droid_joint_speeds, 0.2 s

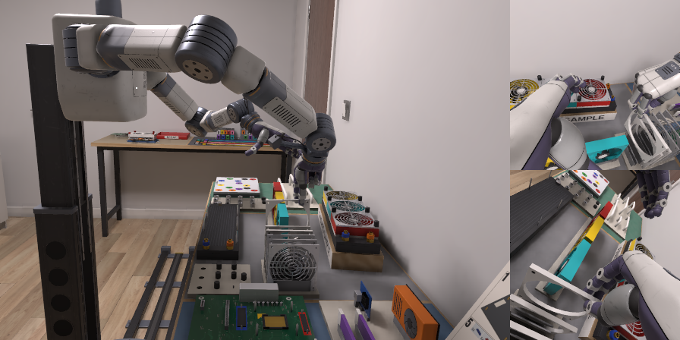R joints 91 35 -126 69 -28 48 90, 594 -185 997, 0 2 -100, 1 100 2, 2, tips 15 38 125, 24 54 126, 6 55 126, -10 40 59, -21 40 53. L joints 39 31 -56 112 31 -53 82, 534 -28 1079, 1 -70 -71, -100 -1 -1, 96, tips 16 35 108, 21 -129 108, 4 -129 109, -12 -129 105, -31 -124 84. Torso joints 860. Base. Camera 419 -1158 1299, 5 97 -22, 100 -4 3

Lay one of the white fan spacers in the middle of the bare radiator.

[0.16, 0.29, 0.27, 0.24, 0.20, 0.21, -0.04, 0.99, 0.000, 0.000, 0.000, 0.000, 0.000, 0.000, 0.000, 0.000, 0.000, 0.000, 0.005, -0.003, 0.000, 0.001, -0.006, 0.00, -0.01, 0.00, 0.00, 0.00, -0.01, 0.00, 0.00, 0.000, 0.000, 0.000, 0.000, 0.000, 0.000, 0.000, 0.000, 0.000, 0.000, 0.000, 0.000, 0.000, 0.000, 0.000, -0.001, 0.000, 0.000, 0.00]
